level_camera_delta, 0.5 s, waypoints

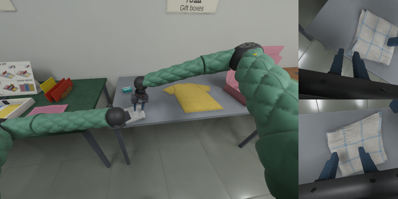R -76 506 522, -13 99 -4, -95 -14 -28, 45. L -169 511 418, -10 82 56, 88 -19 44, 21. Base. Camera 565, 0 62 78, 100 0 0

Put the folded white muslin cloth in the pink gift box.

R500501500 L500501500 B500500500
